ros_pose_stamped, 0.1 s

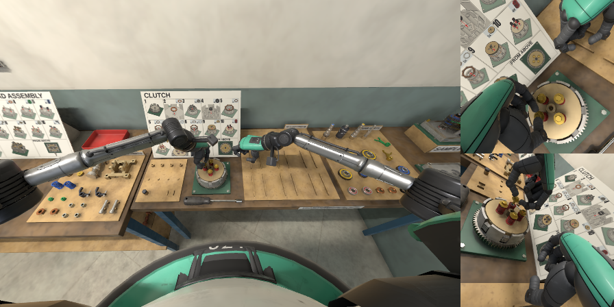R 468 -78 73, 8 16 -98, 46 87 18, 14, tips 17 26 106, 17 68 108, 6 43 74, -10 40 66, -21 39 60. L 430 82 91, -30 -3 -95, -92 29 28, 3, tips 18 -34 105, 19 -59 109, 7 -45 65, -10 -42 58, -21 -41 52. Base. Head -3 51. Camera 79 -4 595, 62 -3 -78, -5 -100 0
right_pose: {position: {x: 0.4678, y: -0.0783, z: 0.0728}, orientation: {x: 0.238, y: 0.967, z: 0.088, w: 0.021}}
right_gripper: {position: 0.0144}
right_thumb: {thumb_x: 0.0170, thumb_y: 0.0263, thumb_z: 0.1065}
right_index: {index_x: 0.0173, index_y: 0.0678, index_z: 0.1080}
right_middle: {middle_x: 0.0061, middle_y: 0.0435, middle_z: 0.0739}
right_ring: {ring_x: -0.0095, ring_y: 0.0403, ring_z: 0.0657}
right_little: {little_x: -0.0212, little_y: 0.0388, little_z: 0.0598}
left_pose: {position: {x: 0.4295, y: 0.0817, z: 0.0905}, orientation: {x: 0.591, y: -0.792, z: -0.078, w: 0.130}}
left_gripper: {position: 0.0030}
left_thumb: {thumb_x: 0.0178, thumb_y: -0.0340, thumb_z: 0.1055}
left_index: {index_x: 0.0186, index_y: -0.0593, index_z: 0.1086}
left_middle: {middle_x: 0.0067, middle_y: -0.0446, middle_z: 0.0648}
left_ring: {ring_x: -0.0103, ring_y: -0.0416, ring_z: 0.0577}
left_little: {little_x: -0.0214, little_y: -0.0408, little_z: 0.0522}
base: {forward: 0.0000, left: 0.0000, turn_left: 0.000}
head: {pan: -0.051, tilt: 0.888}

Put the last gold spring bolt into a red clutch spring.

right_pose: {position: {x: 0.4678, y: -0.0784, z: 0.0727}, orientation: {x: 0.238, y: 0.967, z: 0.088, w: 0.021}}
right_gripper: {position: 0.0143}
right_thumb: {thumb_x: 0.0170, thumb_y: 0.0264, thumb_z: 0.1065}
right_index: {index_x: 0.0169, index_y: 0.0676, index_z: 0.1081}
right_middle: {middle_x: 0.0061, middle_y: 0.0438, middle_z: 0.0737}
right_ring: {ring_x: -0.0095, ring_y: 0.0404, ring_z: 0.0658}
right_little: {little_x: -0.0210, little_y: 0.0388, little_z: 0.0599}
left_pose: {position: {x: 0.4292, y: 0.0817, z: 0.0872}, orientation: {x: 0.591, y: -0.792, z: -0.078, w: 0.129}}
left_gripper: {position: 0.0000}
left_thumb: {thumb_x: 0.0179, thumb_y: -0.0356, thumb_z: 0.1044}
left_index: {index_x: 0.0184, index_y: -0.0552, index_z: 0.1057}
left_middle: {middle_x: 0.0067, middle_y: -0.0447, middle_z: 0.0648}
left_ring: {ring_x: -0.0100, ring_y: -0.0413, ring_z: 0.0578}
left_little: {little_x: -0.0211, little_y: -0.0408, little_z: 0.0521}
base: {forward: 0.0001, left: 0.0001, turn_left: 0.000}
head: {pan: -0.053, tilt: 0.886}
